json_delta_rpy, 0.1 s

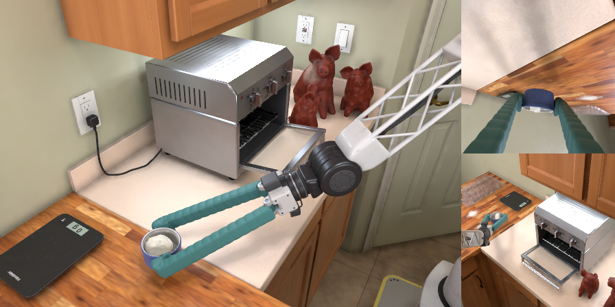R 758 619 997, 68 60 -42, -66 75 -1, 89. Camera 316 1033 1641, 45 -70 -56, -84 -54 0

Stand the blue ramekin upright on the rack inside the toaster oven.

{"arm": {"position": {"x": -2.7, "y": -16.3, "z": 6.0}, "rotation": {"roll": 0.0, "pitch": 0.0, "yaw": -0.7}, "grip": 0.42}}
